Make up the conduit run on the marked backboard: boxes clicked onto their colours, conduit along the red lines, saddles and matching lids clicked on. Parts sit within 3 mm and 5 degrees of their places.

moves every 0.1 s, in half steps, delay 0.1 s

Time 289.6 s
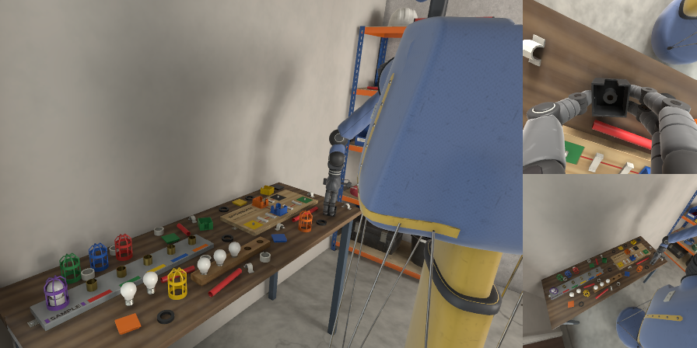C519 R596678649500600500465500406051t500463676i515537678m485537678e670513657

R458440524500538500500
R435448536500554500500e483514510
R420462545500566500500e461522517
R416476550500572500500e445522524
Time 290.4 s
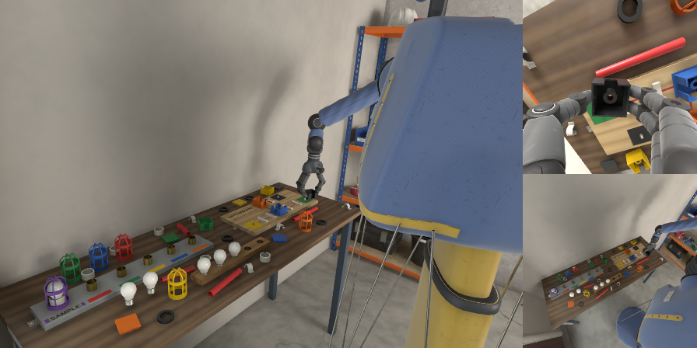C519 R569665665500600500406500465051t500463676i515537678m485537678e661517661

R425494542501574502500
R424496545501574502500
R423498546503574501500
R417500549503574501500
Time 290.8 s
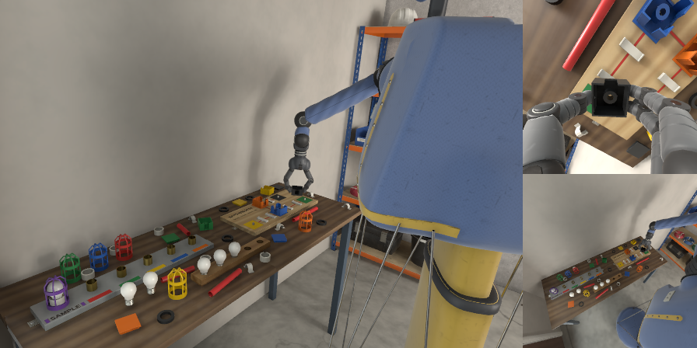C519 R553665675500600500402500518051t500463676i515537678m485537678e646518666

R413502549503570501500
R423506546503556501500
R436510536501540502500
R463516523501524502500e439506507
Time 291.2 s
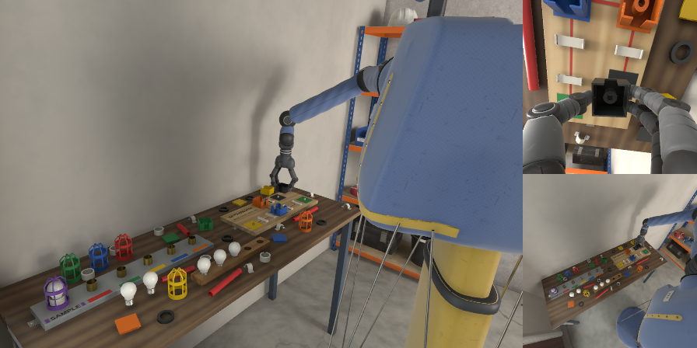C519 R536667686501600501419500559051t500463676i515537678m485537678e628521669

R483520510503512501500
R496518500
R503518498
R503510498
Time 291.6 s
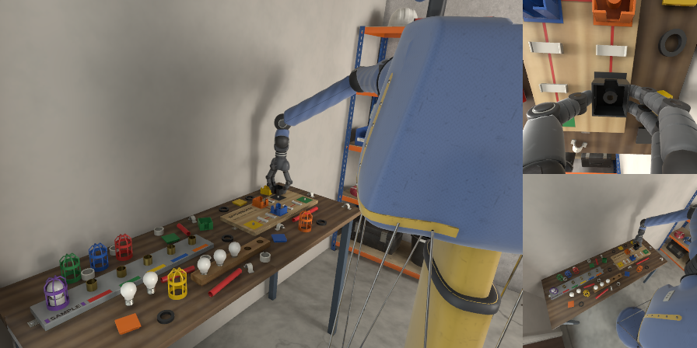C519 R532671688501600501425500566051t500463676i515537678m485537678e620521670

hold
hold
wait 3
R503494496
hold
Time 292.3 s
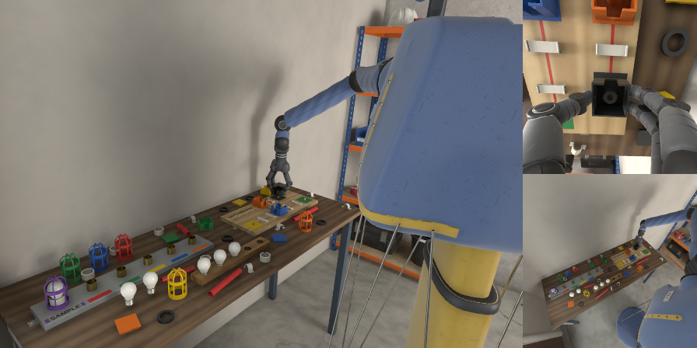C519 R532673688501600501424500566051t500463676i515537678m485537678e619522670

hold
hold
R503500496497500499500
R502504495496498500500
R500504496
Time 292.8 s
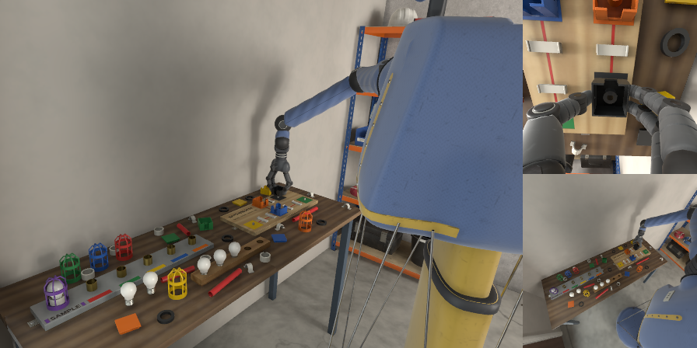C519 R532673688501600501424500566051t500463676i515537678m485537678e619522670

R500504496
R501506497
R503508496
R503508498
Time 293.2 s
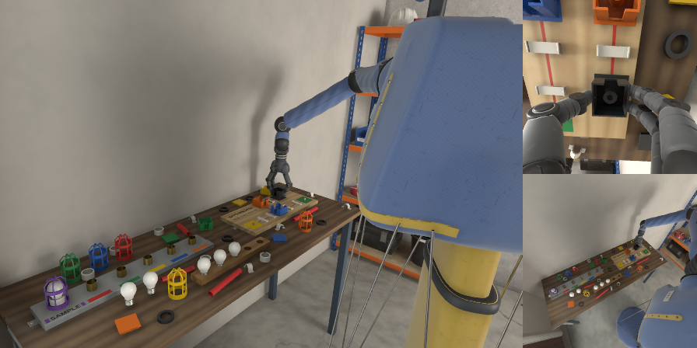C519 R532675688501600499424501565051t500463676i515537678m485537678e618522670

R503510498
R503512498
R503512498
R503514498
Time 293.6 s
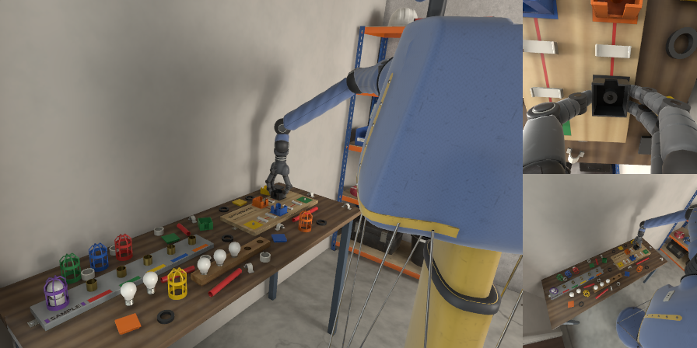C519 R532677688500600499424501565051t500463676i515537678m485537678e617523670

R503518498
R503522498
R503526498t500531490i500475494m500475494
R503526498
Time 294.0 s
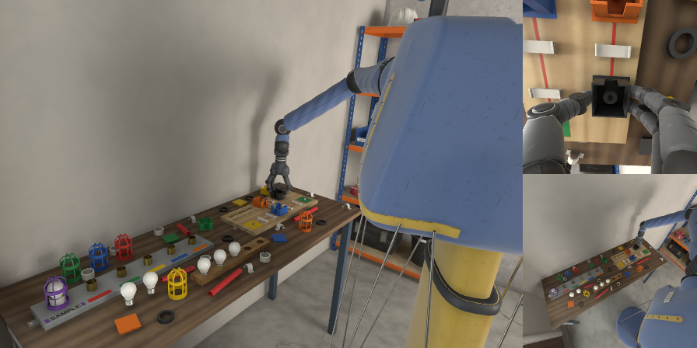C519 R532678688500600500424500565051t500463676i515537677m485537677e616524670

Rt500533489i500474493m500473493
R505516497
R505506497
R505498497t500533488i500473493
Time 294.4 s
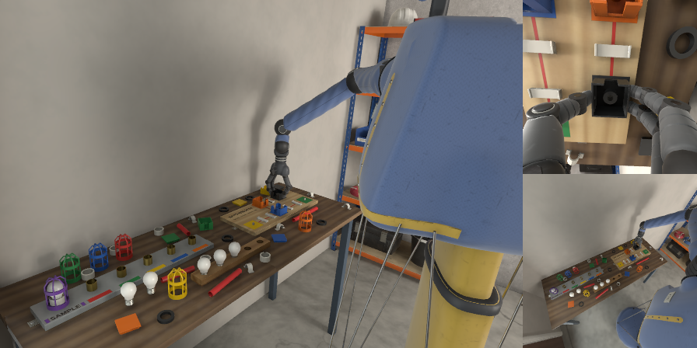C519 R532678688500600499424500565051t500463676i515537677m485537677e616524670

R504492495
R504490495
hold
hold
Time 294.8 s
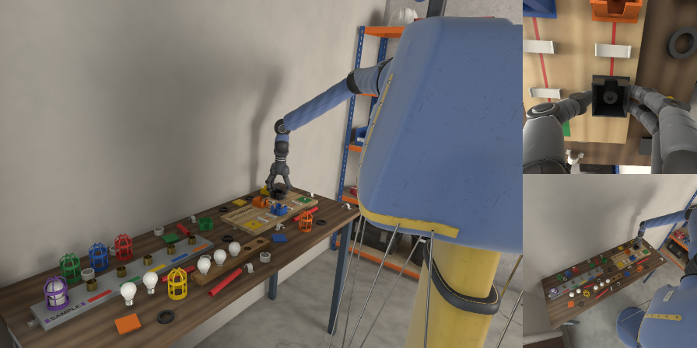C519 R532677688500600499424501565051t500463676i515537677m485537678e617524670

R503492496t500517495i500486497m500486497
Rt500499500i500499500m500499500
Rt500498500i500501500m500501500
R503488496t500497500i500502500m500502500
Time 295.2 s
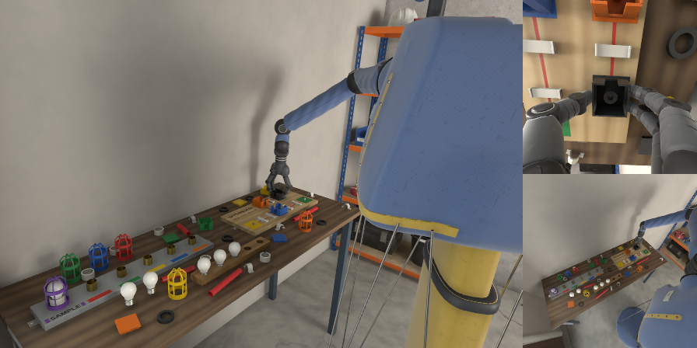C519 R532677688500600500424500565054t500462676i515539678m485539678e617523670

R503470498t500497500i500503500m500503500
R502454499500496500500t500492501i500507500m500507500
R496450509502476499500t500491501i500509500m500509500
R489456518503452498500t500492501i500506500m500506500
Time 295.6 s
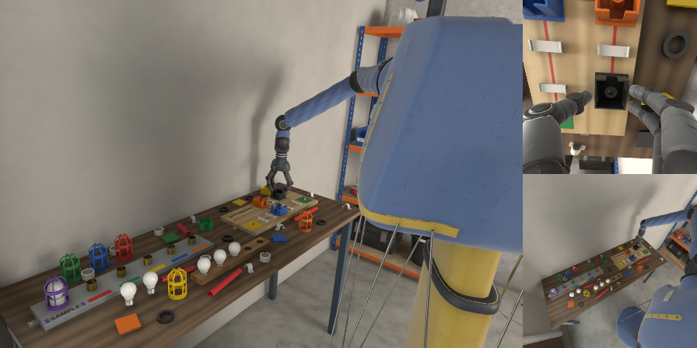C519 R532671688500600500422500563065t500456676i515544678m485544678e620522670

R483470528505434497500
R484482532507426496500t500498500e471496502
R482490533508424498500e473496501
R484492532509424500500e482498501
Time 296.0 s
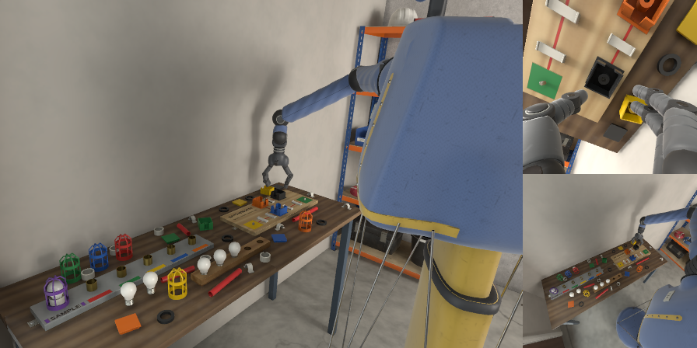C519 R529666694501600504402500519075t500450677i515548678m485548678e619521670

R489496529509424500500e487500501
R487494530510424501500
R487496530508424502500
R487498530506422503500
